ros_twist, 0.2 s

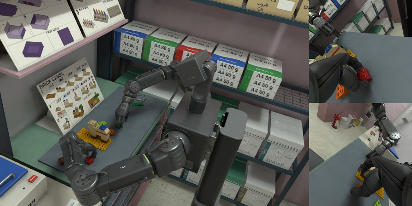R 422 -122 104, 0 0 -100, 0 100 0, 44, tips 13 11 104, 19 68 105, 6 68 105, -8 34 55, -18 33 50. L 468 131 31, 0 0 -100, 23 97 0, 26, tips 13 -20 104, 20 -59 105, 5 -59 105, -8 -34 54, -18 -33 49. Base. Camera -49 920 1024, 24 -80 -56, -92 -38 14

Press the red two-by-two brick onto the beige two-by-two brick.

right_twist: {linear: {x: 0.000, y: 0.000, z: 0.000}, angular: {x: 0.00, y: 0.00, z: 0.00}}
right_gripper: {position: 0.044}
right_thumb: {thumb_x: 0.000, thumb_y: 0.000, thumb_z: 0.000}
right_index: {index_x: 0.000, index_y: 0.000, index_z: 0.000}
right_middle: {middle_x: 0.000, middle_y: 0.000, middle_z: 0.000}
right_ring: {ring_x: 0.000, ring_y: 0.000, ring_z: 0.000}
right_little: {little_x: 0.000, little_y: 0.000, little_z: 0.000}
left_twist: {linear: {x: 0.000, y: -0.001, z: 0.018}, angular: {x: 0.00, y: 0.00, z: 0.00}}
left_gripper: {position: 0.011}
left_thumb: {thumb_x: 0.010, thumb_y: -0.054, thumb_z: -0.043}
left_index: {index_x: -0.007, index_y: 0.035, index_z: -0.017}
left_middle: {middle_x: -0.003, middle_y: 0.034, middle_z: -0.015}
left_ring: {ring_x: 0.000, ring_y: 0.000, ring_z: -0.007}
left_little: {little_x: 0.000, little_y: 0.000, little_z: 0.000}
cmd_vel: {linear: {x: 0.000, y: 0.000}, angular: {z: 0.00}}
